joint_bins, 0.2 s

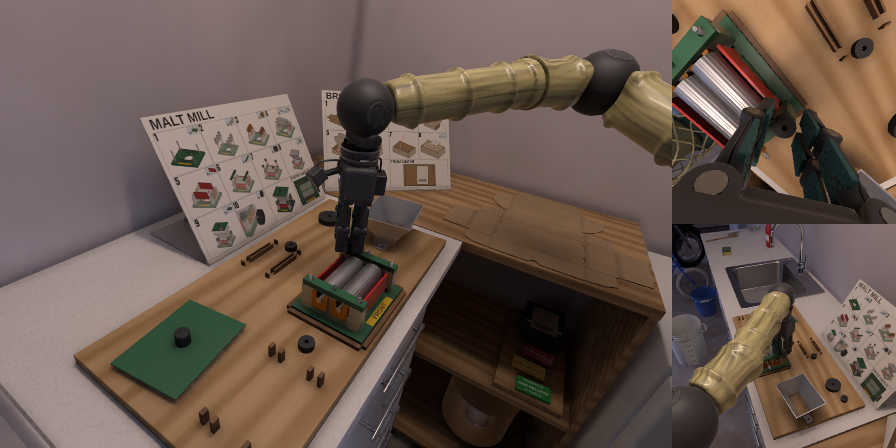R joints 113 44 69 102 -75 -83 -158, 751 -200 1018, 0 0 -100, 52 -85 0, 32. Torso joints 610. Base. Camera 519 312 1363, 40 -77 -50, -86 -50 9

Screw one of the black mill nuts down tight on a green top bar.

128 128 128 127 128 128 127 72 128 128 128 128
